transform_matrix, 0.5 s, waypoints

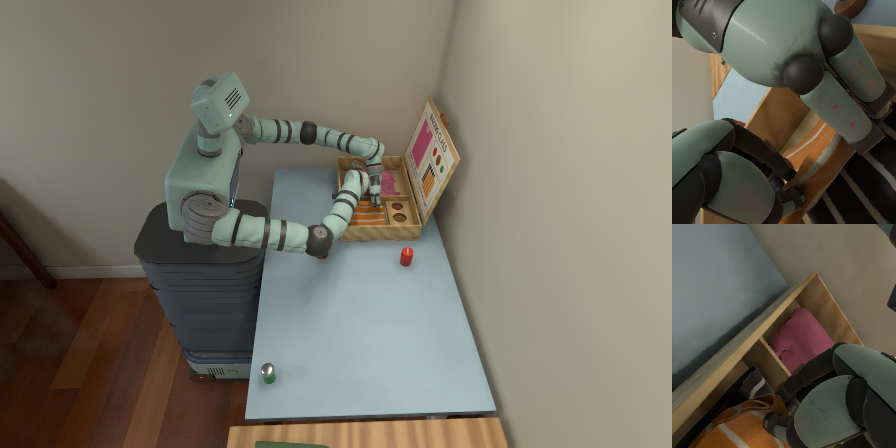R 526 126 75, 13 -1 -99, 2 100 0, 1, tips 13 35 103, 17 49 104, 3 49 105. L 604 128 74, 17 0 -99, -1 100 0, 0, tips 14 -35 102, 18 -48 105, 3 -48 103. Base. Camera 410 -979 1042, 3 72 -70, 100 -2 2
right matrix: -0.991 0.017 0.134 0.526 0.016 1.000 -0.007 0.126 -0.134 -0.005 -0.991 0.075; gripper: 0.001; thumb: 0.013 0.035 0.103; index: 0.017 0.049 0.104; middle: 0.003 0.049 0.105
left matrix: -0.985 -0.013 0.170 0.604 -0.014 1.000 -0.002 0.128 -0.170 -0.004 -0.985 0.074; gripper: 0.000; thumb: 0.014 -0.035 0.102; index: 0.018 -0.048 0.105; middle: 0.003 -0.048 0.103
base: 0.000 0.000 0.000

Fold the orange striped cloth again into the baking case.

right matrix: -0.991 0.017 0.136 0.526 0.016 1.000 -0.006 0.145 -0.137 -0.003 -0.991 0.048; gripper: 0.000; thumb: 0.014 0.045 0.098; index: 0.017 0.041 0.101; middle: 0.003 0.047 0.103
left matrix: -0.985 -0.013 0.170 0.604 -0.013 1.000 0.000 0.146 -0.170 -0.002 -0.985 0.048; thumb: 0.014 -0.045 0.098; index: 0.017 -0.041 0.102; middle: 0.004 -0.047 0.103
